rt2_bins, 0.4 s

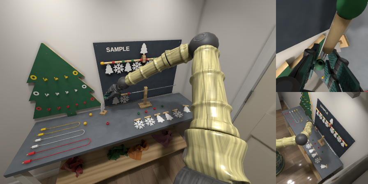R 831 -349 171, 64 31 -70, -76 30 -57, 22. Base. Head -41 31. Camera 118 -60 652, 65 -56 -51, -65 -76 0

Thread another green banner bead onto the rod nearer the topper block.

0 127 126 128 128 128 128 211 128 128 128 128 128
